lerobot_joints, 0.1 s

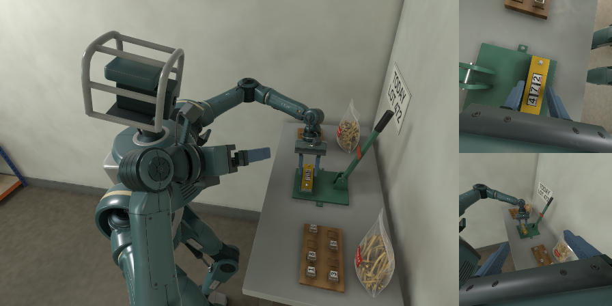R joints 85 57 -12 127 -68 87 2, 307 -165 1332, 52 75 -42, 85 -38 36, 110. L joints 93 56 -100 91 -65 71 -67, 484 235 946, -5 -43 -90, -99 10 1, 45. Torso joints 392. Base. Camera 394 -600 1671, -19 78 -60, 98 17 -10
{"right_j1.pos": 85.1, "right_j2.pos": 57.4, "right_j3.pos": -12.4, "right_j4.pos": 127.0, "right_j5.pos": -68.0, "right_j6.pos": 86.9, "right_j7.pos": 2.1, "right_grip.pos": 100, "left_j1.pos": 92.8, "left_j2.pos": 56.4, "left_j3.pos": -99.8, "left_j4.pos": 91.2, "left_j5.pos": -64.8, "left_j6.pos": 71.5, "left_j7.pos": -66.8, "left_grip.pos": 41, "t1.pos": 391.9, "forward.pos": 0.0, "left.pos": 0.0, "turn_left.pos": 0.0}

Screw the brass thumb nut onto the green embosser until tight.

{"right_j1.pos": 85.2, "right_j2.pos": 57.4, "right_j3.pos": -12.4, "right_j4.pos": 127.1, "right_j5.pos": -68.0, "right_j6.pos": 86.9, "right_j7.pos": 2.1, "right_grip.pos": 100, "left_j1.pos": 94.6, "left_j2.pos": 57.1, "left_j3.pos": -99.0, "left_j4.pos": 92.0, "left_j5.pos": -64.7, "left_j6.pos": 73.4, "left_j7.pos": -65.3, "left_grip.pos": 41, "t1.pos": 391.9, "forward.pos": 0.0, "left.pos": 0.0, "turn_left.pos": 0.0}
